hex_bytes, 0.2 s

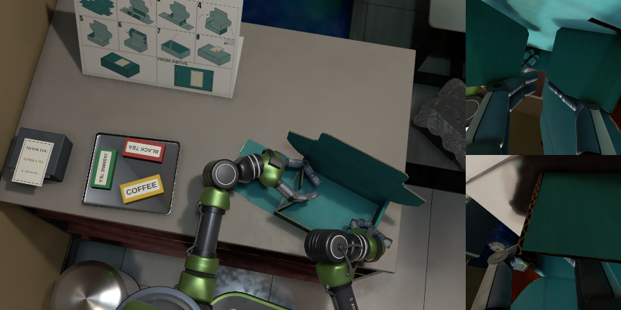R 350 1333 215, 36 84 41, -89 16 44, 4, tips 0 -10 142, 12 13 144, -12 10 142. L 203 1290 314, 90 23 -37, 35 12 93, 16, tips 0 16 145, 12 -16 146, -12 -18 146. Base. Camera 1365, 0 96 29, 100 0 0

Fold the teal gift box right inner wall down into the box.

8058008057AC7FC860FFC80080C7F080081480980083C81F800800800800800800D7D800800800800800800800800800800800800
